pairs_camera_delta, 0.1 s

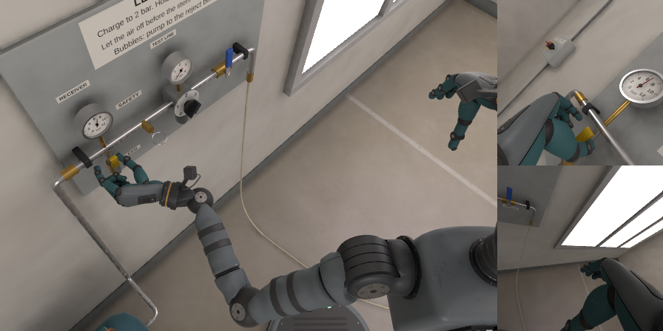R 372 -90 715, -9 49 86, -2 -87 50, 96, tips 15 -12 123, 21 106 124, 4 106 125, -13 107 122, -28 104 102. L -317 -1 861, -70 -64 30, 68 -48 55, 24, tips 18 -19 125, 15 -73 125, 6 -44 74, -10 -40 66, -21 -39 60. Camera 1866, 9 -49 -87

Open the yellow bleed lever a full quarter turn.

R: position x=-1 y=+1 z=-1 rotation rx=+0.1 ry=+0.0 rz=+0.0 | L: position x=-5 y=+6 z=-4 rotation rx=+0.2 ry=-0.5 rz=-0.9 grip=-15 thumb thumb_x=+3 thumb_y=-25 thumb_z=-6 index index_x=+1 index_y=+1 index_z=+0 middle middle_x=+0 middle_y=+0 middle_z=+0 ring ring_x=+0 ring_y=+0 ring_z=+0 little little_x=+0 little_y=+0 little_z=+0
